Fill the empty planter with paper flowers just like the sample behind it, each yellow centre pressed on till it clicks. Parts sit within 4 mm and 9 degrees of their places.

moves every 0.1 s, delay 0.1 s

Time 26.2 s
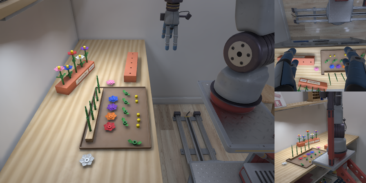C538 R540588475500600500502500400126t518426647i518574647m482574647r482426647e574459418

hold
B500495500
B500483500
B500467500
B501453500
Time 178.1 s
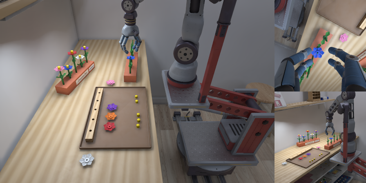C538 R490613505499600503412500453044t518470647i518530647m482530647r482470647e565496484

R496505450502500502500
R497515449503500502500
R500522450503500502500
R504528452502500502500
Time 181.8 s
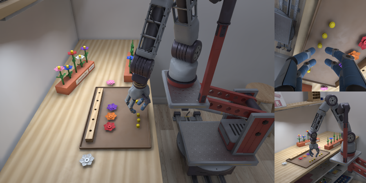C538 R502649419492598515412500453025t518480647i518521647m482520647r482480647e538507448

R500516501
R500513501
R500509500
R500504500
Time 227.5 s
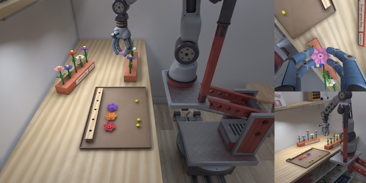C538 R482614499499600500412499548032t518476647i518524647m482525647r482476646e555497486

R527496502500504499500
R519503502
R510507502
R503506501
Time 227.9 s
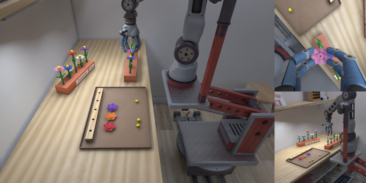C538 R492613500500600500415500553032t518476647i518524647m482525646r482476646e567496483

R501503500500501500500
hold
hold
hold
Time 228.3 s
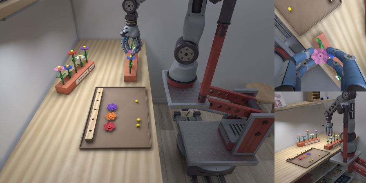C538 R492614500500600500415500553032t518476647i518524647m482525646r482476646e567496483

hold
R499502498
R498503497
R497503495
R496503493
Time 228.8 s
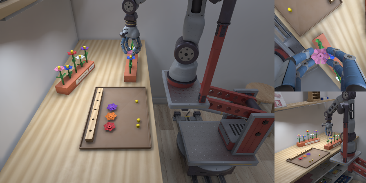C538 R492615499500600500415500553032t518476647i518524647m482525646r482476646e566496483

R496504493
R497504495
R499504497
R500504499
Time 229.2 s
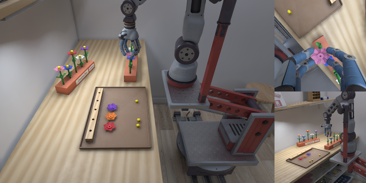C538 R491616497500600500415500553032t518476647i518524647m482525646r482476646e564496484

R500505500
R500505500
R500505500
R500506500
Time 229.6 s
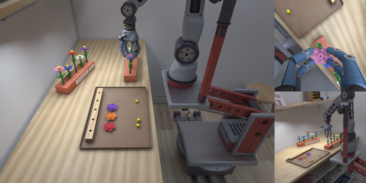C538 R491618497500600500415500553032t518476647i518524647m482525646r482476646e563496484

R500507500
R500508500
R500508500
R500506500
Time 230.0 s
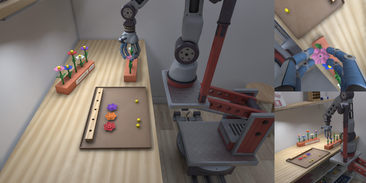C538 R491621497500600500415500553032t518476647i518524647m482525646r482476646e561497484

R500503500
hold
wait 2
R500499500t500499500i500501500m500501500r500499500
R500498500t500496500i500504500m500503500r500496500
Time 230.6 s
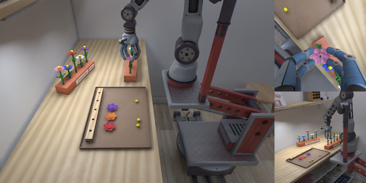C538 R491623497500600500415500553032t518476647i518524647m482525646r482476646e559497485

R500498500t500494500i500505500m500504500r500494500
R500495500i500505500m500504500
R499491499
R499486498
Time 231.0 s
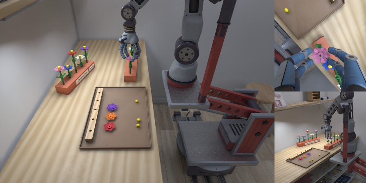C538 R491621497500600500415500553043t518470647i518529647m482529647r482471646e560497484

R497484495501499500500
R494484486501498499500
R491488475501498499500
R493497466502496499500
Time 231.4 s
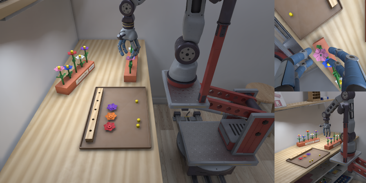C538 R489614492500600501414500552044t518470647i518530647m482530647r482470646e564496484

R497505459503495498500
R503515454503494498500
R510522453503493498500
R515528454504493498500
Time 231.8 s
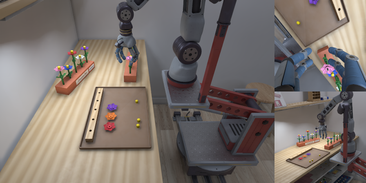C538 R489618474503600506411500545044t518470647i518530647m482530647r482470646e560497483

R517531457504493498500
R519533460503494498500
R519534462503494498500
R517533466503494499500
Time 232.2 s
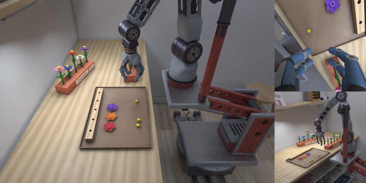C538 R496631456504599513407499536044t518470647i518530647m482530647r482470646e550498476

R514530471502495499500
R510526479501497499500
R507522485500498499500
R504516492
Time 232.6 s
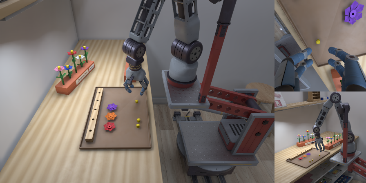C538 R501644445505598517405500530044t518470647i518530647m482530647r482470646e539502465

R501510497
R500505499
R500501500
hold
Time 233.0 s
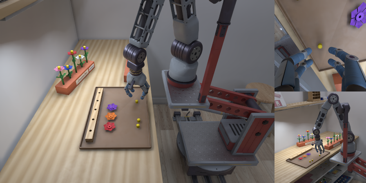C538 R502648443505598517404500529044t518470647i518530647m482530647r482470646e535504461

hold
hold
R501506502t500504500i500496500m500497500r500503500
R501513503t500505500i500494500m500495500r500505500
R501517503t500505500
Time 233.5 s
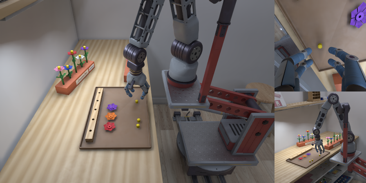C538 R502648444505598517404500529043t518471647i518530647m482530647r482471646e535504460

R501516502t500505500i500494500m500495500r500505500
R500513501t500505500i500495500m500495500r500505500
R500509500t500501500i500499500m500498500r500501500
Rt500504499i500494498m500494499r500505499
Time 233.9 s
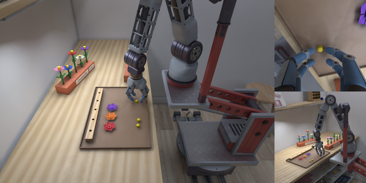C538 R502655445505598517404500529029t518477647i518523647m482524647r482477646e529507457

Rt500501500i500499500m500499500r500501500
Rt500502499i500497499m500498499r500502499
Rt500500501i500501501m500500501r500500501
Rt500501500i500499500
Rt500504501i500496501m500496501r500503501
Rt500505500i500495500m500495500r500505500
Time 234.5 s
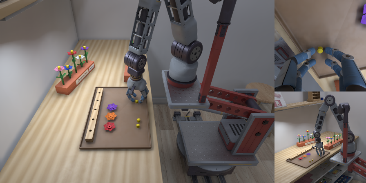C538 R502656445505598517404500529023t518480647i518520646m482521647r482479647e528507456

Rt500505500i500495500m500494500r500506500
Rt500506500i500494500m500494500r500506500
Rt500506500i500495500m500494500r500505500
Rt500501500i500499500m500494500r500506500
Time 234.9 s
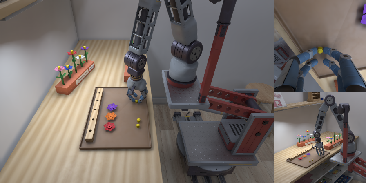C538 R502656445505598517404500529012t518486647i518515647m482514647r482486647e528507456

Ri500500499m500494499r500506499
Rm500494500r500506500
Rm500494500r500505500
Rr500505500
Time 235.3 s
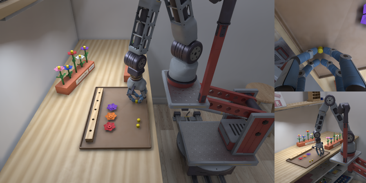C538 R502656445505598517404500529013t518486647i518515647m482507647r482492647e528507456

Rt500505498i500494498m500496497r500504497
Rm500496497r500504497
Rt500506498i500493498m500495497r500505497
hold
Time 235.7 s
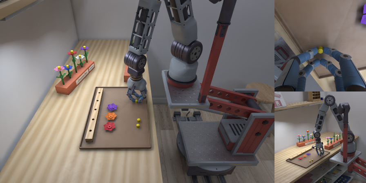C538 R502656445505598517404500529011t518487647i518515647m482506646r482493646e528507456

R500496500
R500491501t500504499
R500483503
R499475507500499500500
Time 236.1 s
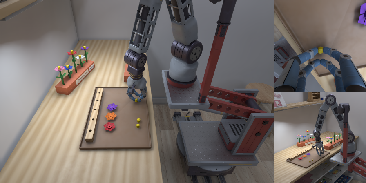C538 R502653445505598517404500529011t518488647i518515647m482506646r482493646e530506457

R497467514500498500500
R495463521500496500500
R494461529500495500500
R494461535501494500500
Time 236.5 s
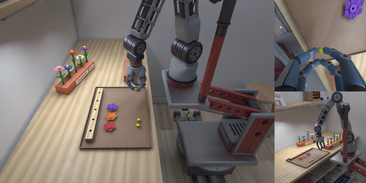C538 R501639452504599516403500525011t518487647i518514647m482506646r482493646e542500468

R493463539501494500500
R492466541501494500500
R492469544501494500500
R491472546501494500500
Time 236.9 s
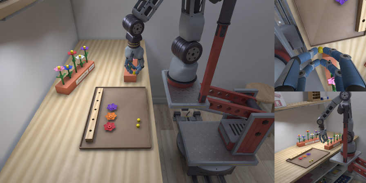C538 R498623469503599517401500516011t518487647i518514647m482506646r482493646e559497480

R491476547501494500500
R491480546501494500500
R492484541501495500500
R493489536501496500500
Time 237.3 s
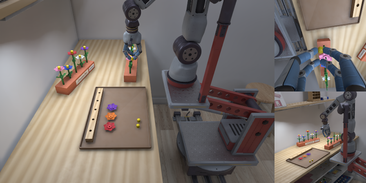C538 R494613489501599517400500508011t518487647i518514647m482506646r482493646e569496484

R494495529501497500500
R495500522
R497504512
R499506505
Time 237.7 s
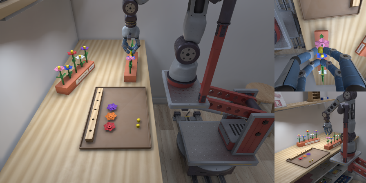C538 R492611500501599517400500504011t518487647i518514647m482506646r482493646e569496483

hold
R500502501
hold
hold
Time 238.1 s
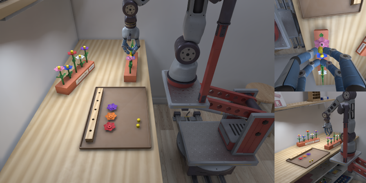C538 R492613501501598517400500504011t518487647i518514647m482506646r482493646e568496483

hold
R499502500
R497503500
R497505500
R497505500
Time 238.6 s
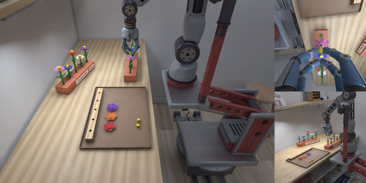C538 R491614501501598518400500504011t518487647i518514647m482506646r482493646e567496483

R498505500
R499505500
R500505500
R500505500
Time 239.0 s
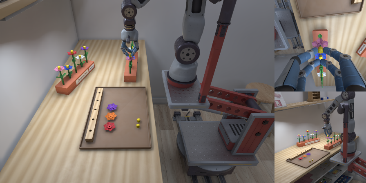C538 R491616501501598518400500504011t518487647i518514647m482506646r482493646e564496483

R500505500
R500505499
R500505499
R500504500
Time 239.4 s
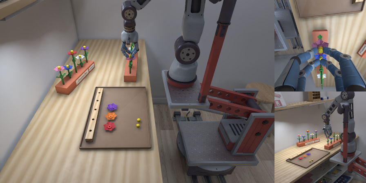C538 R491618501500598518400500504011t518487647i518514647m482506646r482493646e563496484

hold
hold
hold
R500501500t500502499i500497499m500498499r500502499
Rt500501500i500499500m500499500r500501500
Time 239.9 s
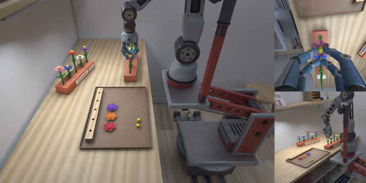C538 R491619501501598518400500504011t518487647i518514647m482506646r482493646e562496484

R500501500t500499500i500501500m500501500r500499500
Rt500499500m500501500r500499500
Rt500499500i500501500m500501500r500499500
R500500500t500498500i500502500m500502500r500498500
R500496500t500495500i500505500m500505500r500495500
R500491501m500509500r500492500
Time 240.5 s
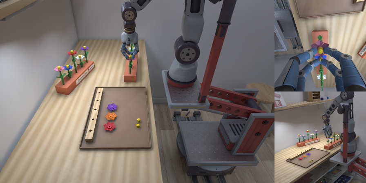C538 R491619501501598518400500504016t518485647i518517647m482508647r482491646e562497484

R499489501t500498499i500503500
R499491501i500500499m500506500r500495500
R500495500i500498499
R500498500i500497500
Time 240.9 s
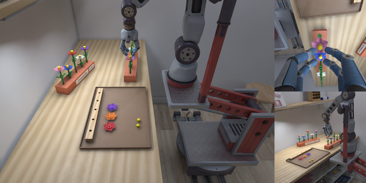C538 R490615501500598518400500504022t518482646i518520646m482516646r482484646e564496483

hold
hold
R500501500t500501500m500498500r500501500
R500502500t500504500i500496500m500495500r500504500
Ri500495500
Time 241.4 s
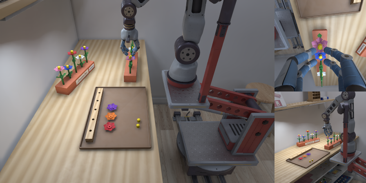C538 R490615501501598518400500504018t518483646i518517647m482516646r482483646e565496483

Rt500504500i500495500m500495500r500504500
Rt500504500i500495500m500495500r500504500
Rt500504500i500495500m500495500r500504500
R500501500t500504500i500495500m500495500r500504500
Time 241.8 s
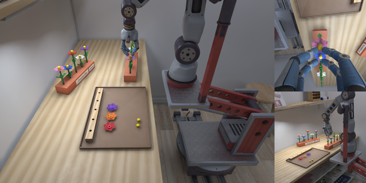C538 R490616501501598518400500504007t518488646i518512647m482511647r482488646e564496483

R500503500t500504500i500495500m500495500r500504500
R500505500t500504500i500495500m500496500r500504500
R500506500t500504500m500497500r500504500
R500507500t500505498i500491496m500492496r500508497
